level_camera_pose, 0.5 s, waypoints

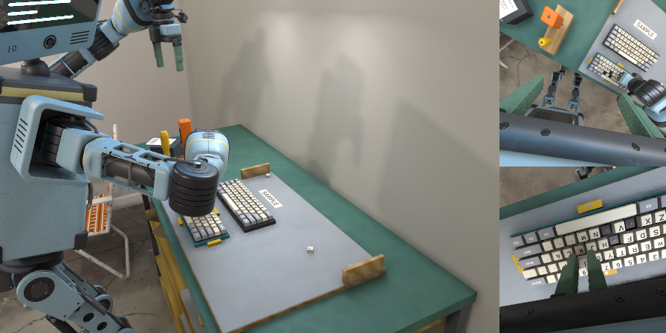R -176 586 972, -16 99 -7, -36 1 93, 14. L -263 200 1197, 0 100 0, 66 0 -75, 110. Base. Camera 1516, -2 43 90, 100 5 0
R456646493484599493464501593014 L434550549500600500566500425110 B500500500

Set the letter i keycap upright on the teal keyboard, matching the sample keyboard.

R456647494485599493460500592009
